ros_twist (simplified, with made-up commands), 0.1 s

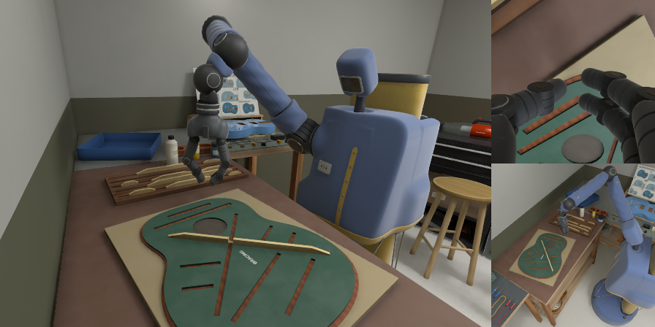R 665 -88 84, 2 0 -100, -78 63 -2, 14, tips 0 -19 177, 15 18 178, -15 17 178. Base. Camera 1038 541 377, -60 -73 -33, -78 62 3

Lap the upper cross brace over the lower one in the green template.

twist: {linear: {x: -0.024, y: -0.119, z: 0.002}, angular: {x: -0.01, y: -0.04, z: -0.69}}
gripper: {position: 0.014}
thumb: {thumb_x: 0.000, thumb_y: 0.000, thumb_z: 0.000}
index: {index_x: 0.000, index_y: 0.000, index_z: 0.000}
middle: {middle_x: 0.000, middle_y: 0.000, middle_z: 0.000}
cmd_vel: {linear: {x: 0.000, y: 0.000}, angular: {z: 0.00}}
